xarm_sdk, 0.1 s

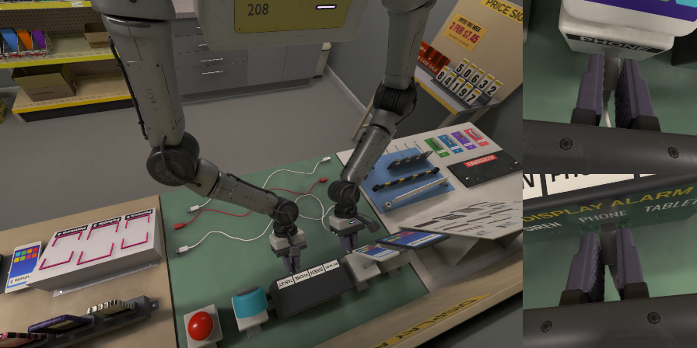R 359 0 58, 72 2 -70, 3 -100 0, 14. L 353 203 59, 70 2 -71, 3 -100 0, 14. Base. Camera 502 -205 788, -54 24 -81, 30 95 8
right.set_servo_cartesian([358.6, -0.4, 58.2, -179.9, -45.8, 1.7])
right.set_gripper_position(129)
left.set_servo_cartesian([353.2, 203.3, 59.1, -179.8, -44.4, 1.5])
left.set_gripper_position(129)
base.move(0.0, 0.0, 0.0)

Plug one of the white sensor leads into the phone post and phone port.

right.set_servo_cartesian([368.7, -0.5, 59.2, -180.0, -46.1, 1.7])
right.set_gripper_position(0)
left.set_servo_cartesian([362.4, 203.7, 60.1, -179.8, -44.6, 1.6])
left.set_gripper_position(2)
